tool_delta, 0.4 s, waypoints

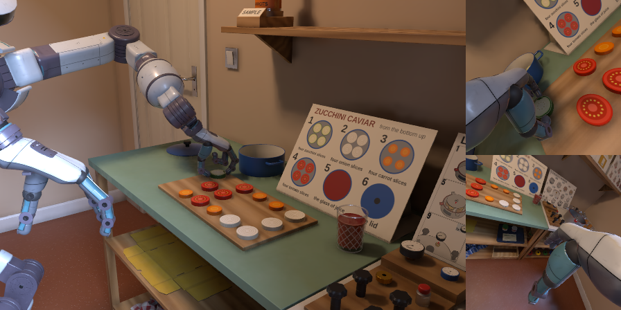R -301 357 686, 0 100 0, 100 0 9, 119, tips 21 -14 152, 30 130 154, 6 130 155. L -54 523 1370, 2 100 0, -95 1 -32, 32, tips 23 -22 140, 23 -94 142, 9 -54 80. Base. Camera 543, 0 32 95, 100 0 0

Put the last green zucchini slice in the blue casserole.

R500500500 L500500496500500500498t500499500i500501499m500500504
